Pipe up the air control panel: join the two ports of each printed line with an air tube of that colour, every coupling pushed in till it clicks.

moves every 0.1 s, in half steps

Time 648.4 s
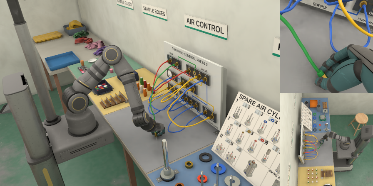C528 R494711539477589540596514526008t513529604i518549605m503550605e456602545

R500476500
R498456500500496500500
R492442500498480498500
R484446501495464497500
R478456501493450495500
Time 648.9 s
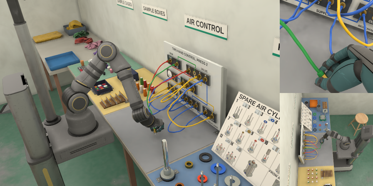C528 R493704539474589537593513533008t513529604i518549605m503550605e451596544

R476464503492444493500e482484502
R480458504492442491500
R487446507491442488500
R498422511490444484500
R505402515490444480500
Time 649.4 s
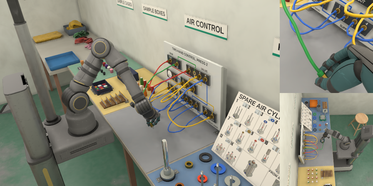C528 R489694539469593520574510566008t513529604i518549605m503550605e445591543

R516384517491446475500
R520372518490448473500t500512496
R524368517492450473500t500514495i499492497m501495498
R525366519492452473500t501516494i499491497
R525366519492452473500t501517493i499490496
